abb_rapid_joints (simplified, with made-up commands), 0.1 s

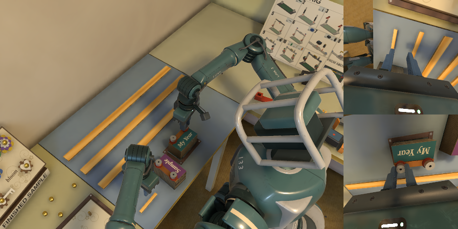R joints 109 25 -95 107 -73 88 -104, 391 -52 92, 1 -1 -100, -9 100 -1, 20. L joints 131 60 -119 126 -71 85 -30, 352 240 85, 0 0 -100, 100 0 0, 32. Torso joints 249. Base. Camera 22 549 1055, 36 -50 -79, -79 -61 3
T_ROB_R: MoveAbsJ [109.4,25.5,-95.4,107.4,-72.8,88.0,-104.3], v10, fine, tool0;
T_ROB_R: g_MoveTo 20.5;
T_ROB_L: MoveAbsJ [130.9,60.2,-119.5,126.1,-70.5,84.6,-29.9], v10, fine, tool0;
T_ROB_L: g_MoveTo 31.9;
Set_torso [249.0];
Set_base [0.0,0.0,0.0];

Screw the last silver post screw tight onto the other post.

T_ROB_R: MoveAbsJ [111.8,25.5,-98.2,107.5,-71.2,85.6,-75.1], v150, fine, tool0;
T_ROB_R: g_MoveTo 15.6;
T_ROB_L: MoveAbsJ [130.8,60.2,-119.5,126.1,-70.6,84.5,-29.9], v10, fine, tool0;
Set_base [0.2,0.0,0.0];
